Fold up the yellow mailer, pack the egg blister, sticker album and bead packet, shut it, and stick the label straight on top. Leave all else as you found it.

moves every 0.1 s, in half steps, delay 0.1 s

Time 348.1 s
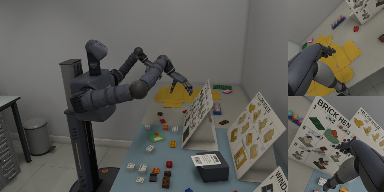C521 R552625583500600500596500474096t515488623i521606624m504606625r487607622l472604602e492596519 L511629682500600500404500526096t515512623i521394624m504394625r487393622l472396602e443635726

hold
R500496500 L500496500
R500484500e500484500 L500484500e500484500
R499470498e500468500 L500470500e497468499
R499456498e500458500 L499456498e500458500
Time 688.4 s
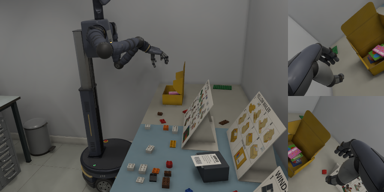C521 R526596653524597504596476517067t515506625i521588625m504588625r487589621l472590609e444556580 L526609746530595492408531525035t515478624i521428625m504428625r487427621l473426609e437623782

R498500497
hold
hold
hold
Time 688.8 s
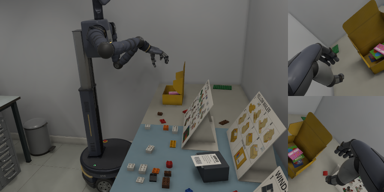C521 R526596654524597505595476518067t515506625i521588625m504588625r487589621l472590609e445556580 L526609747530595492408531524035t515478624i521428625m504428625r487427621l473426609e435623783

hold
hold
R500502500 L500502500 B500500500
R500510500e500510500 L500510500e500510500
R500524500e500524500 L500524500e500524500
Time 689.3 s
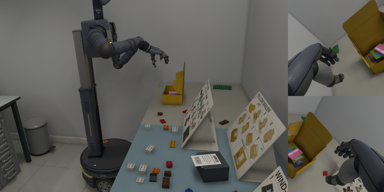C521 R526597654524597505595476518067t515506625i521588625m504588625r487589621l472590609e445556580 L526609747530595492408531524035t515478624i521428625m504428625r487427621l473426609e435623783

R500536500e500536500 L500536500e500536500
R500546500e500542500 L500546500e496542500
R500552500e498546501 L500554500e491544501
R500548500e500546500 L498548501e494542501
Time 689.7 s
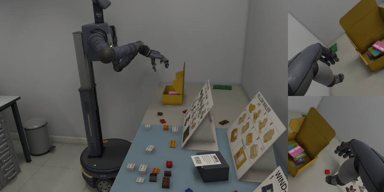C521 R526606654523597505595476518067t515506625i521588625m504588625r487589621l472590609e445563580 L526618747530595492408531524035t515478624i521428625m504428625r487427621l473426609e434630783

R498542501e500542500 L498542501e498540501
R498540501e500540500 L500540500e500540500
R500540500e500540500 L500542500e500540500
R500540500e500540500 L500540500e502542499
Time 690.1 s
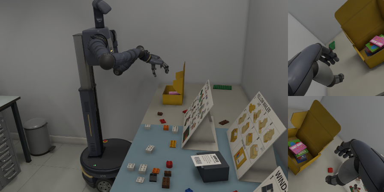C521 R526615654524597505595476518067t515506625i521588625m504588625r487589621l472590609e445572581 L526627747530595492408531524035t515478624i521428625m504428625r487427621l473426609e433639783

R500540500e500542500 L500538500e504542500
R500540500e500542500 L500538500e503542501
R500542500e500542500 L500542500e500542500
R500542500e500542500 L500544500e500542500
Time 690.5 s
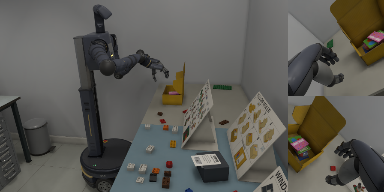C521 R526624654523597505595476518067t515506625i521588625m504588625r487589621l472590609e445581580 L526636747530595492408531524035t515478624i521428625m504428625r487427621l473426609e434648783

R500538500e500542500 L500540500e502542499
R500528500e500538500 L500530500e509540499
R498516501e502524499 L500516500e511528498
hold
